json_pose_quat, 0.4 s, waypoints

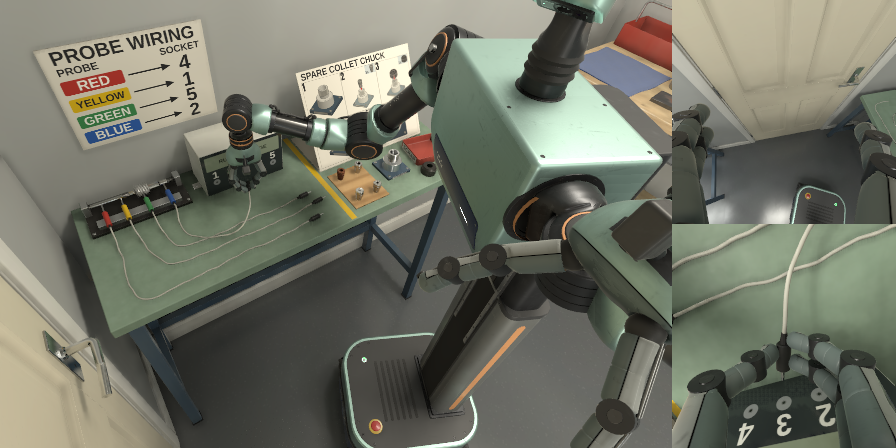R 514 -373 67, 0 0 -100, 98 18 0, 7, tips 0 -13 145, 12 11 146, -12 11 146. L 285 385 614, 71 18 -68, 23 -97 -3, 126, tips 0 75 145, 12 -74 147, -12 -74 147. Base. Camera 420 481 883, -13 -64 -76, -99 12 6
{"right": {"position": [0.514, -0.373, 0.067], "rotation": [0.002, -0.641, -0.768, 0.002], "gripper": 0.007, "thumb": [0.000, -0.013, 0.145], "index": [0.012, 0.011, 0.146], "middle": [-0.012, 0.011, 0.146]}, "left": {"position": [0.285, 0.385, 0.614], "rotation": [0.057, -0.911, -0.099, -0.395], "gripper": 0.126, "thumb": [0.000, 0.075, 0.145], "index": [0.012, -0.074, 0.147], "middle": [-0.012, -0.074, 0.147]}, "base": [0.000, 0.000, 0.000]}

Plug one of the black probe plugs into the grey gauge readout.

{"right": {"position": [0.540, -0.382, 0.058], "rotation": [0.003, -0.515, -0.857, 0.003], "gripper": 0.000, "thumb": [0.000, 0.003, 0.137], "index": [0.012, -0.002, 0.141], "middle": [-0.012, 0.000, 0.141]}, "left": {"rotation": [0.057, -0.911, -0.099, -0.396]}}
